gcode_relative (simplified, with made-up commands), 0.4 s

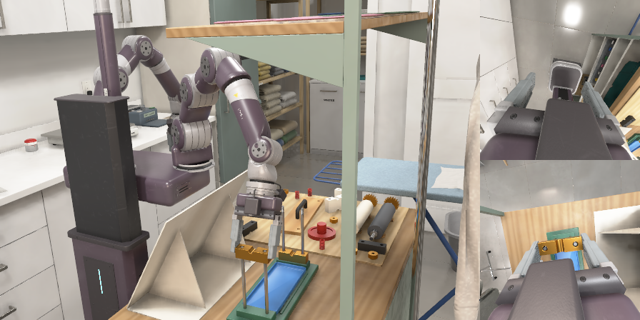R -257 -559 191, -41 -3 -91, -6 100 -1, 80. L 442 134 178, 0 0 -100, 0 -100 0, 94. Base. Camera -1117 -1024 693, 83 47 -28, 48 -88 -5

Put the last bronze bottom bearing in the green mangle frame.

T1 G91 G1 X-0.6 Y0.4 Z-27.7 A0.0 B0.0 C0.0 S69.7
T2 G91 G1 X0.0 Y0.3 Z0.0
